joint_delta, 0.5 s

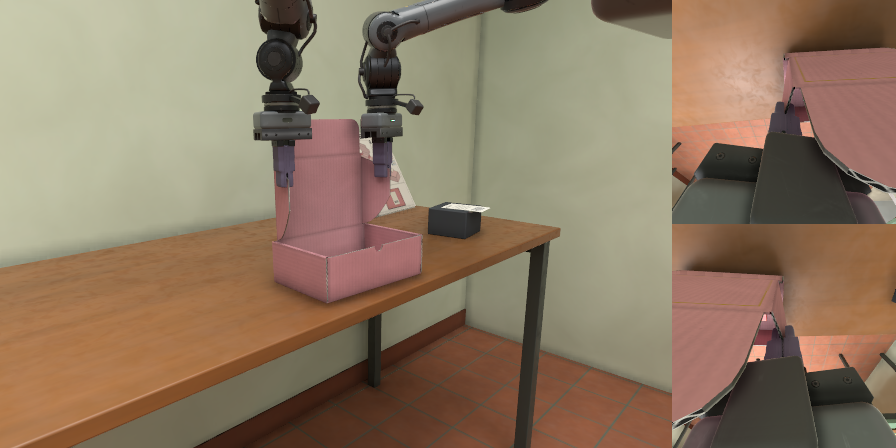R joints 91 7 -112 61 -72 13 133, 574 -74 206, -4 0 -100, 23 -97 -1, 6. L joints 92 22 -112 70 -72 10 125, 577 183 209, -3 0 -100, -24 -97 0, 2. Torso joints 518. Base. Camera -161 697 326, 74 -64 -22, -66 -76 0

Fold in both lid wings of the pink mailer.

R483559537677538323774494 L457574563666531321746498 T499 B500500500
